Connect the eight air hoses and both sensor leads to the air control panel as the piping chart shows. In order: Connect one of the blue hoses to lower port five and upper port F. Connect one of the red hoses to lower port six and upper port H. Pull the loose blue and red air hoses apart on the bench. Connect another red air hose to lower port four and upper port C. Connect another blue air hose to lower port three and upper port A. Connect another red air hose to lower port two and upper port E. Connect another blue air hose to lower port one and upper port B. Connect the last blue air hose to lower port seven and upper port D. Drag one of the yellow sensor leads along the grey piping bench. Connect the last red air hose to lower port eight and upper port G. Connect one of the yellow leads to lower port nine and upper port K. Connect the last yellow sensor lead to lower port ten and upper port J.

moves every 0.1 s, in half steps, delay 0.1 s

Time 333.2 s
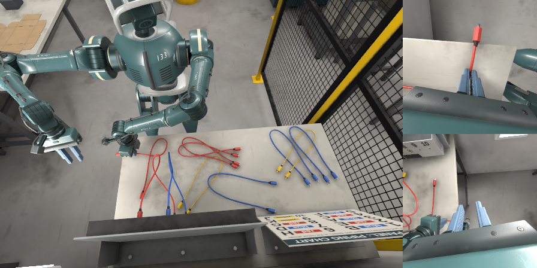C561 R375674319508594467403500475028e316623390 L415721345495600499501501600005e487643358

L568506480503456499500
L549506486501468498523
L528504494501482498500
L511502496
L501500498500500500500
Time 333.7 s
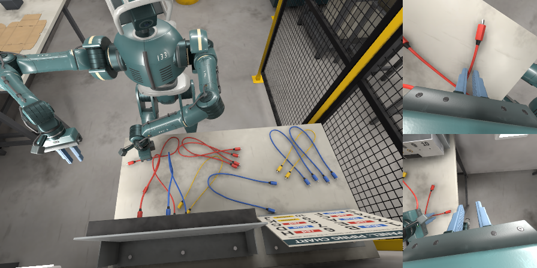C561 R375674319508594467403500475028e316623390 L430722340495600498467500594017e500641358

hold
hold
L500496500
L502470501
L504440502
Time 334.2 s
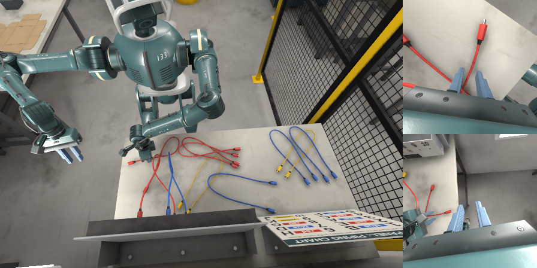C561 R375674319508594467403500475028e316623390 L431721340495600498467500594028e500641358

L505418503
L505414503e509450509
L504430502
L502454501
L502476501501500498500
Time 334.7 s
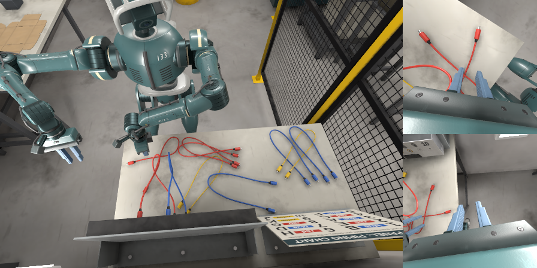C561 R375674319508594467403500475028e316623390 L431702341495600498467500594028e504631360

L501488498
L498494499
hold
L500500500
hold
R502500501 L504498502499496502500
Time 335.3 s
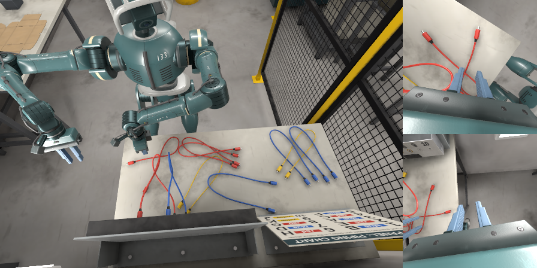C561 R375674319508594467403500475028e316623390 L431699341495600498467500594028e504630361

R512500512500504500500 L517488515498482504500
R523500525500506500500 L536474531496464507500
R534498535500508500500 L554462544495444511500e574458530
R541498540500512500500 L567456550493432514500e586450542
R546500547500514500500 L575460541491428513500
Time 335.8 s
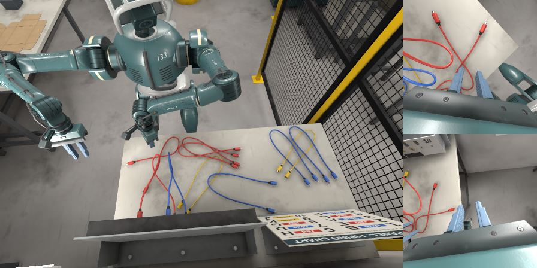C561 R380674325507594467402500480028e316622390 L440693348491599492440501580028e513625364

R547500550500512500500e517472493 L579470525489426513500
R543500543500510500500 L583484503488424510500
R534500535501510498500 L586498484488424507500
R523500525501508498500 L586508466487430505500
R516500517 L578514458488436503500e538500527
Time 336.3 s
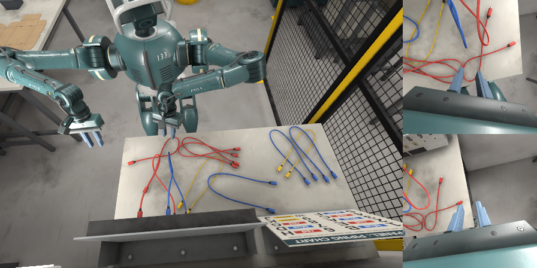C561 R391673335503594466400500491028e320616387 L461689350493596473403500525028e534617377

R510500512500502500500 L560514465490452502500
R507500508 L538510476494470499500
R505500504 L521506488496484498500
R504500502 L510502494498492499500
R502500501 L504500497
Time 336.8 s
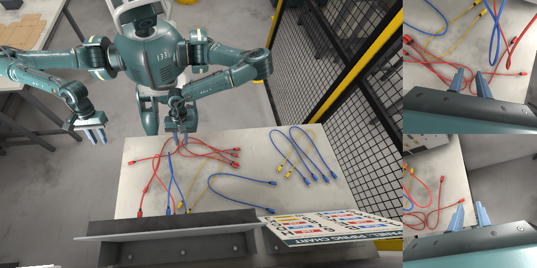C561 R393673338503594466400500492028e322614386 L473691344502594466400500493028e540618381

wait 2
L500500500
B500502500
R500500500500502500500 B500506500
B501511500
B502515500
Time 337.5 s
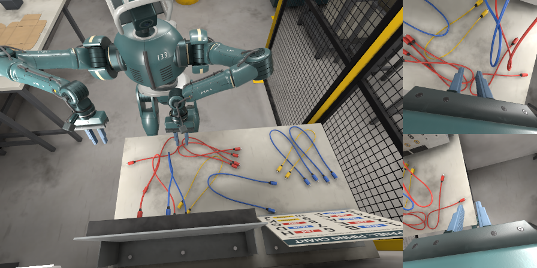C561 R394673338503594466400500493028e323614386 L474691344502594466400500493028e541618381

B503519500
B504523500
B504527500
B505530500
B505533501
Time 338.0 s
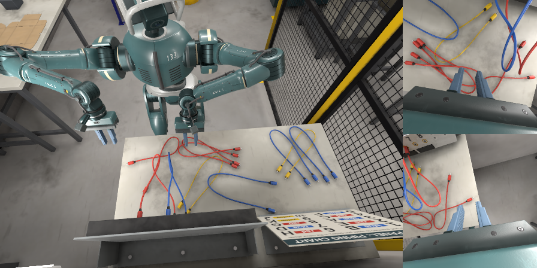C561 R404673337503594466400500493028e334614386 L484691343502594466400500493028e552618380

B505535501
B505537500
B506538500
B506539500
B506539500
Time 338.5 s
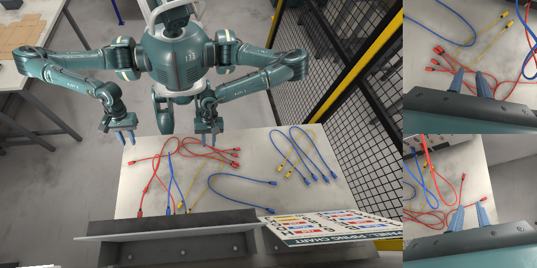C561 R423673336503594466400500493028e353614384 L503691342502594466400500493028e570618379

B506539500
B506539501
B506538501
B506536500
B505534500
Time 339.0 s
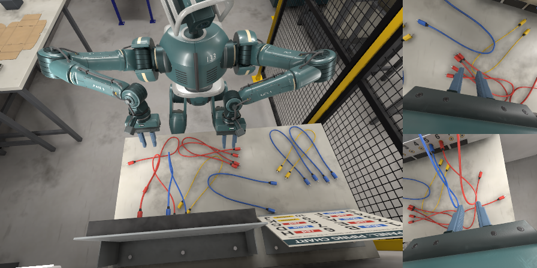C561 R444673334503594466400500493028e373614382 L524691340502594466400500492028e591618377

B505531500
B504528500
B504525500
B503521500
B503517500
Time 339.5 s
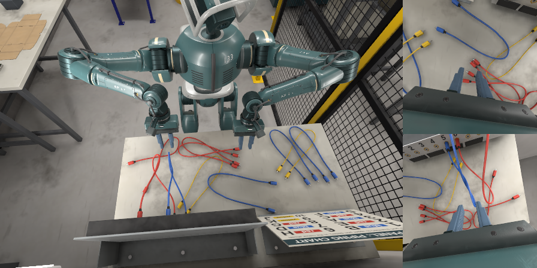C561 R460673333503594466400500493028e389614381 L540691339502594466400500493028e607618376

B502513500
B501509500
B500505500
hold
hold
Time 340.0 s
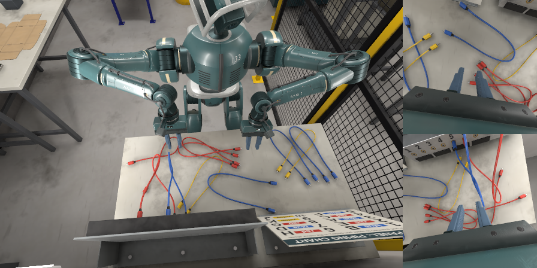C561 R467673332503594466400500493028e396614380 L547691338502594466400500493028e614618376

hold
hold
hold
E488504
E463511
E435520
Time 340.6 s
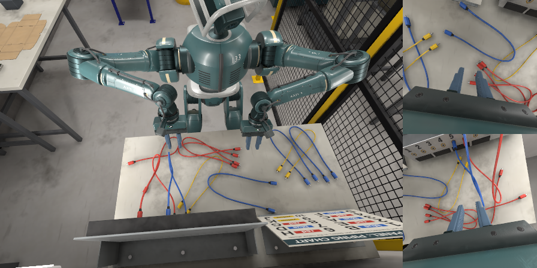C561 R466673332503594466400500493028e396614381 L546691338502594466400500493028e613618376

E419525
E425524
E450516
hold
hold
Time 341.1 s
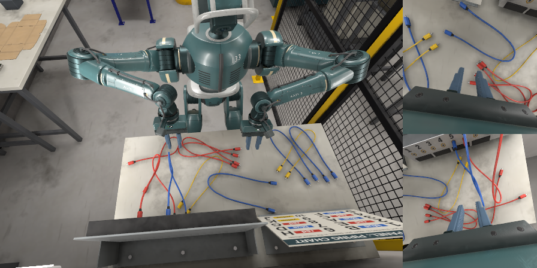C561 R466673332503594466400500493028e396614381 L546691338502594466400500493028e614618376

hold
hold
hold
hold
R535522509498474500500 L520510504500482500500
R573546516494448500500 L541520509498464500500
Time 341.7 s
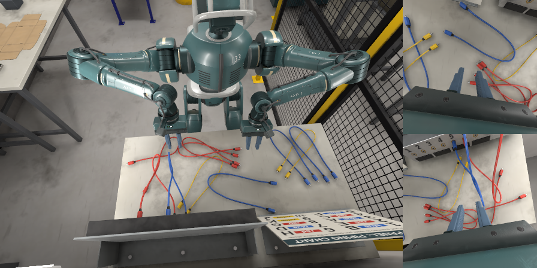C561 R467674332503594465400500491028e396614381 L547691338503594466400500492028e614618376

R597560522492432497500 L559528513498450500500
R602562524492428497500e540512447 L565530513496444500500
R604564526492424495500e548516444 L567532515498442498500
R606566528494424494500e555526440 L567532515498442498500
R606566528494424494500e555532440 L567532515498440498500
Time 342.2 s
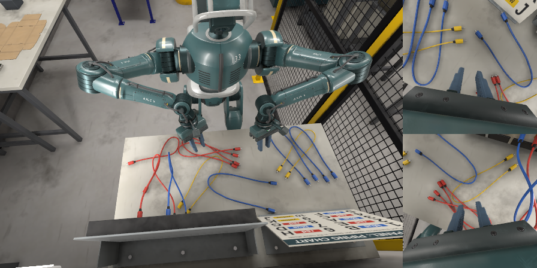C561 R492690339526591469425500434028e405617368 L562699342519593469415500447028e618621378

R604566530494424494500e563538441 L567532517498440498500
R602566530497424492500e569544443 L565532517498442498500
R602564530497424492500e572548447 L561530517498444498500
R594560527499430492500e576552454 L551524512498454498500
R582554526499438492500e567552463 L537518509498466498500
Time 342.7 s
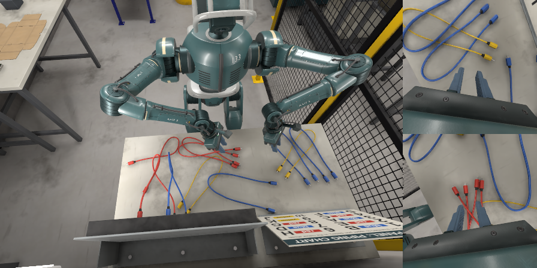C561 R519707347546589492483500402028e422627353 L579707347535592481453500412028e623626381

R559538519498454494500 L523510508500478498500e510518505
R537524511498470496500 L514506505500488498500e512524505
R520512504500484498500 L508504503500492500500
R510508503 L506504500
R504504500500498498500 L502502500500498500500
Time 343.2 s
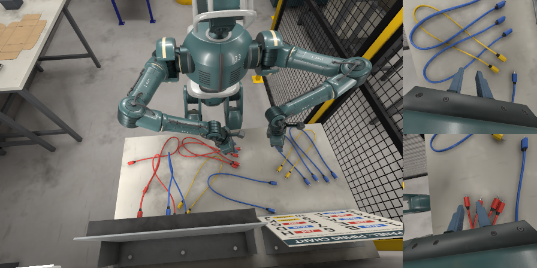C561 R531714350549587507514500401028e434637347 L584709349538591487467500405028e626631383

L500500500
R500500498500500500500
hold
R500500502
R499508510500502500500
